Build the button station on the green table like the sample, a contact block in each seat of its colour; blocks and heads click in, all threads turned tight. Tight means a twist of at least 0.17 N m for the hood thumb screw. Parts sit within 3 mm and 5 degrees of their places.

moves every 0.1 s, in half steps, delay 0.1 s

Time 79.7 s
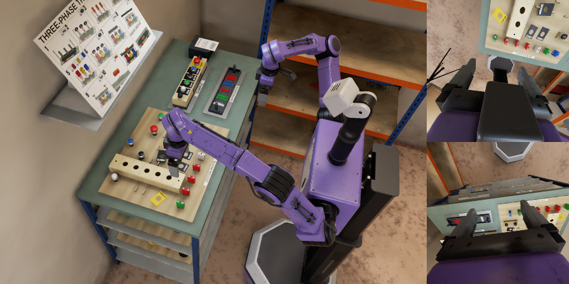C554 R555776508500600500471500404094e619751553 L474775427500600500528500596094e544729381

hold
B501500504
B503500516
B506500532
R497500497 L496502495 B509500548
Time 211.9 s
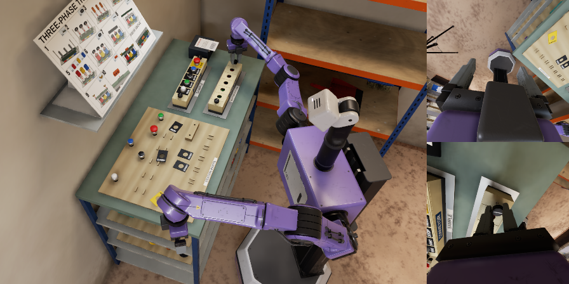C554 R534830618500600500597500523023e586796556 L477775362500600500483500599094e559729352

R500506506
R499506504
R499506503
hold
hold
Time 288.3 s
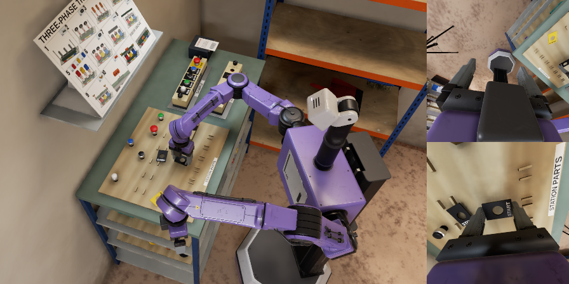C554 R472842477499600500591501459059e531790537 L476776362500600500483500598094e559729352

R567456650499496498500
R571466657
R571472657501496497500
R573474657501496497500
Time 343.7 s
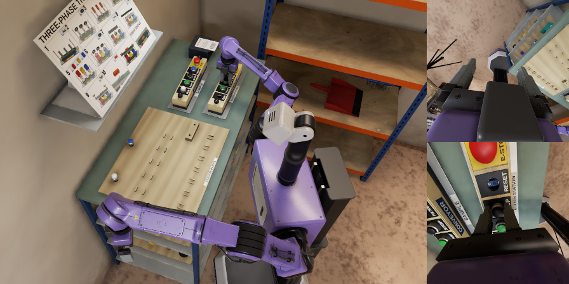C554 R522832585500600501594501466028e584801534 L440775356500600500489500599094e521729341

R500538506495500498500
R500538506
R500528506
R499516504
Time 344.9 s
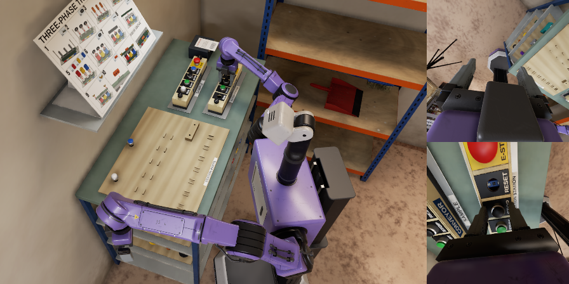C554 R521834585500600500594500466046e583803534 L440775356500600500489500599094e521729341

hold
R499484498
R494458496
R477430483
R450412460
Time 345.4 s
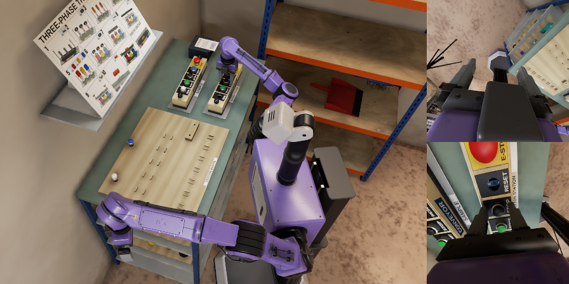C554 R521831585500600500594500466046e583801534 L440775356500600500489500599094e521729340

R420418435
R393444412
R376474399
R370500395
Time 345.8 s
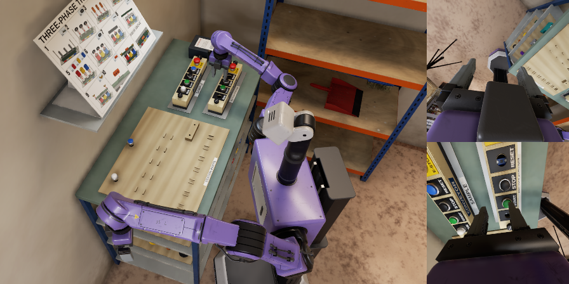C554 R510818577500600501594500466046e579790538 L440775356500600500489500599094e521729341

R368512393
R367518392
R367518392
R367518392
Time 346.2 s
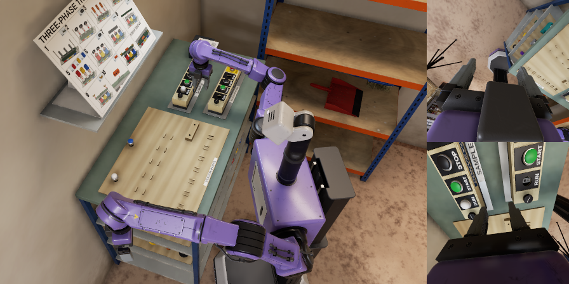C554 R488819559501600500594500466046e566786542 L439775356500600500489500599094e521729341

R365518392
R365518392
R365518392
R367518392
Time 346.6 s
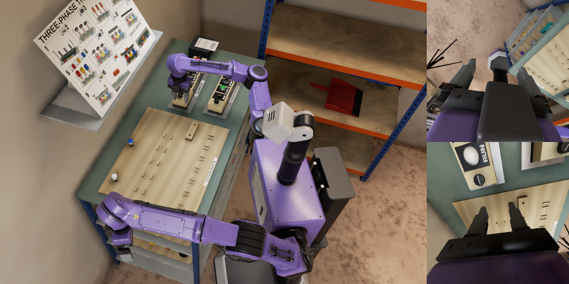C554 R465822541501600500594499466046e547786543 L439775356500600500489500599094e521729341

R365518392
R365518392
R365520392
R365524392
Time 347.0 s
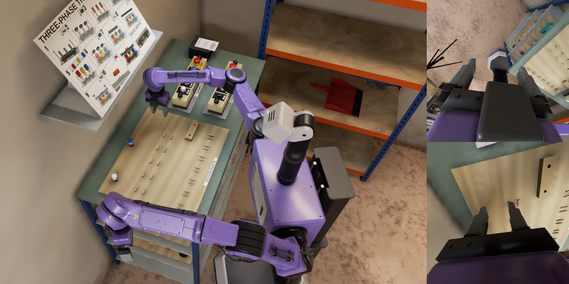C554 R443825523501600500594499466046e523785538 L439775356500600500489500599094e522729341

R374532398
R386544408
R409552428e418518423
R437558454e448526442
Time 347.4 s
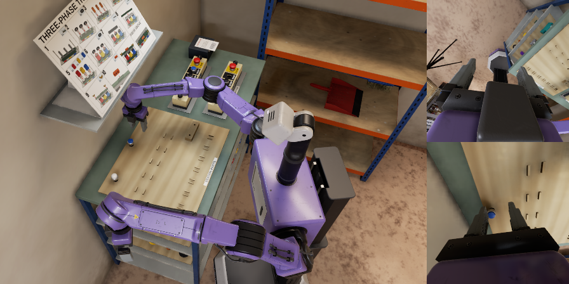C554 R421830506501600500594499466046e502785524 L439775356500600500489500599094e522729341

R464548476
R483530493501498502500
hold
hold
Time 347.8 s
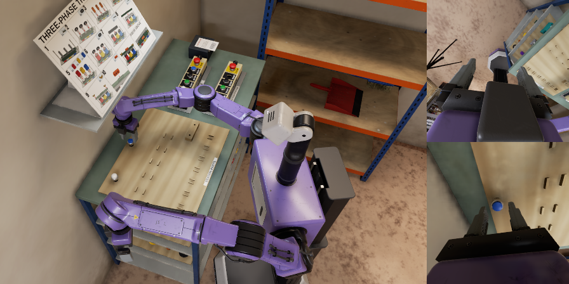C554 R413839500501600500594499466046e495789516 L439775356500600500489500599094e521729341

hold
hold
hold
hold
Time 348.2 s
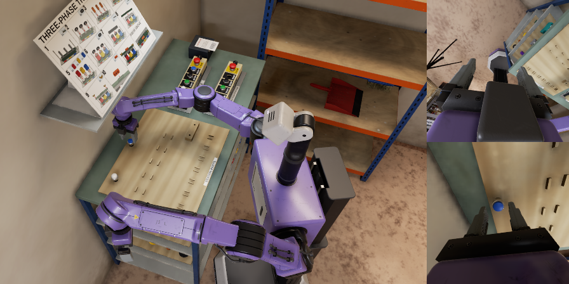C554 R412839500501600500594500467046e494789516 L439775356500600500489500599094e521729341

R502516499
R502530499
R502536499
R501530502
R500518500
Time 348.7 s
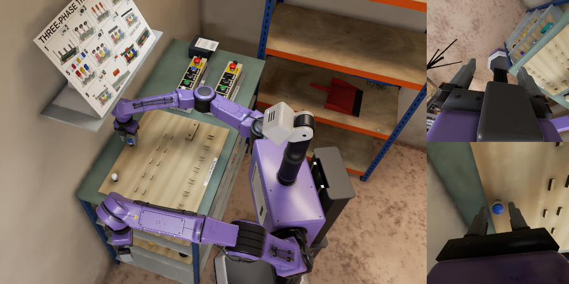C554 R413843500501600500594500467046e495790516 L439775356500600500489500599094e521729341

hold
hold
hold
R500500500500500500472
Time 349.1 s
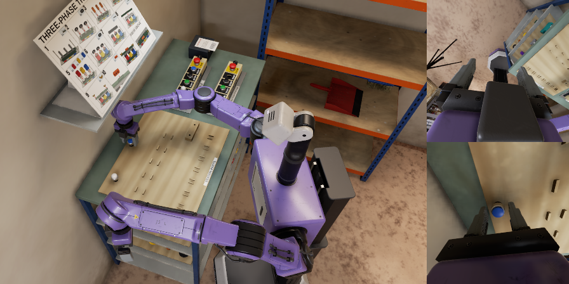C554 R413845500500600500594500467046e495791516 L439775356500600500489500599094e521729341

hold
hold
hold
R503496501
R505474502
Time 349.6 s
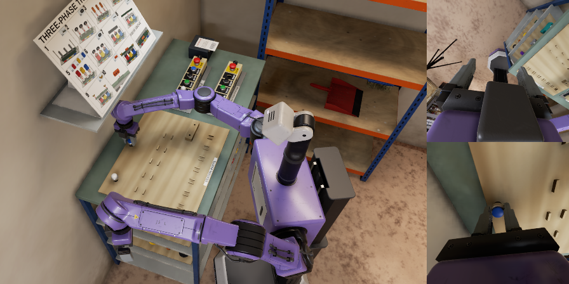C554 R413845500500600500594500467028e495791516 L439775356500600500489500599094e521729341

R510444509
R527414524
R552398546e545470550
R582408571
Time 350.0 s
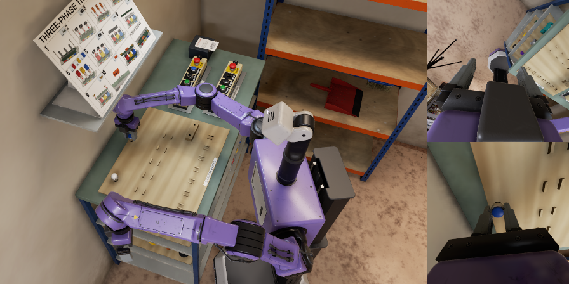C554 R415836502500600500594500467028e496788518 L439776356500600500489500599094e521729341

R604428591
R619454605500502500500
R625472611
R630484612
